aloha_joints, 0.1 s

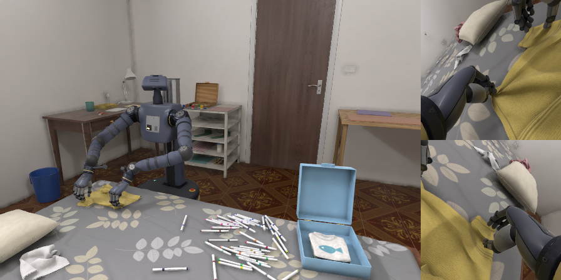R joints 53 25 -68 77 33 -55 40, 646 -88 40, 3 1 -100, 97 26 3, 33, tips 15 22 124, 21 71 126, 4 71 125, -12 72 121, -28 73 109. L joints 58 36 -83 90 29 -50 55, 607 124 33, 9 0 -100, -96 27 -9, 0, tips 14 -63 114, 21 -47 122, 3 -53 123, -12 -50 122, -27 -52 109. Torso joints 374. Base. Camera 1508 1233 791, -84 -46 -28, -48 88 0
[1.007, 0.631, -1.449, 1.572, 0.500, -0.864, 0.968, 0.00, 0.014, -0.063, 0.114, 0.021, -0.047, 0.122, 0.003, -0.053, 0.123, -0.012, -0.050, 0.122, -0.027, -0.052, 0.109, 0.927, 0.429, -1.190, 1.348, 0.572, -0.961, 0.703, 0.35, 0.015, 0.022, 0.124, 0.021, 0.071, 0.126, 0.004, 0.071, 0.125, -0.012, 0.072, 0.121, -0.028, 0.073, 0.109, 0.374, 0.000, 0.000, 0.000]

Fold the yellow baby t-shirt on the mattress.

[1.007, 0.631, -1.449, 1.572, 0.499, -0.865, 0.969, 0.00, 0.020, -0.077, 0.104, 0.019, -0.034, 0.115, 0.004, -0.045, 0.119, -0.012, -0.050, 0.122, -0.027, -0.052, 0.109, 0.913, 0.422, -1.188, 1.334, 0.549, -0.954, 0.722, 0.35, 0.015, 0.022, 0.124, 0.021, 0.071, 0.126, 0.004, 0.071, 0.125, -0.012, 0.072, 0.121, -0.028, 0.074, 0.109, 0.374, 0.000, 0.000, 0.000]
